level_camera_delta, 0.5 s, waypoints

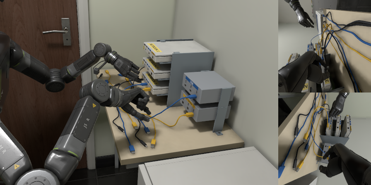R 47 468 742, 78 62 -10, 18 -7 98, 12, tips 15 27 125, 15 66 125, 6 43 74, -10 40 66, -21 39 59. L 17 498 1105, 79 58 18, -28 9 96, 6, tips 15 -31 124, 16 -62 126, 7 -43 74, -10 -40 65, -22 -39 59. Base. Camera 576, 2 46 89, 100 -4 0

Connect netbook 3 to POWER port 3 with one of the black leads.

R500500500500499500501t500500500i500500500m500500500r500500499l500500500 L499499500500500500494t500495500i500506500m499500501r500500501l500500501 B500500500
